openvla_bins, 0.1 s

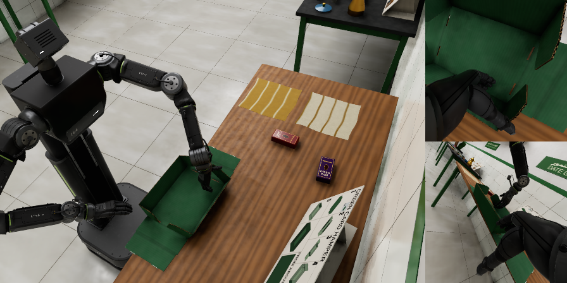R -375 288 1410, 45 49 75, 84 -52 -15, 81, tips 13 -10 103, 17 89 104, 4 90 105, -10 90 102, -23 86 87. L 6 150 1473, 64 14 76, 50 -82 -28, 81, tips 12 11 103, 18 -89 104, 3 -90 106, -10 -90 102, -23 -87 86. Base. Camera 2075, -7 -66 -75

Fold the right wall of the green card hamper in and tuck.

128 128 128 128 128 128 255 128 128 128 128 128 128 128 128 128 128 128 128 128 128 128 128 128 128 124 137 134 255 128 128 128 128 128 128 128 128 128 128 128 128 128 128 128 128 128 128
